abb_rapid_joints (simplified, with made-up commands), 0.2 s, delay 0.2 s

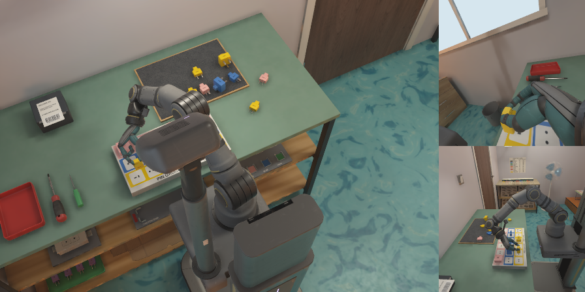R joints -10 43 8 87 43 93 -64, 339 224 129, -86 -4 -52, 0 100 -9, 5, tips 13 27 104, 13 51 105, 6 38 53. Torso joints 485. Base. Camera -455 269 1415, 48 -21 -85, -44 -90 -3
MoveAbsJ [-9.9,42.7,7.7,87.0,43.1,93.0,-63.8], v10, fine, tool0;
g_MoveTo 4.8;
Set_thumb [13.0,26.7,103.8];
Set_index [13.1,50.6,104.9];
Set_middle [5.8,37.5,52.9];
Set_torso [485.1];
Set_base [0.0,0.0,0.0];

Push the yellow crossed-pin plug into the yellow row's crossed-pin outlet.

MoveAbsJ [-9.9,48.1,9.5,85.7,44.9,89.9,-69.1], v150, fine, tool0;
g_MoveTo 0.0;
Set_thumb [17.1,56.5,89.7];
Set_index [19.2,21.8,89.0];
Set_middle [5.7,37.0,53.5];
Set_base [0.0,-0.1,0.0];
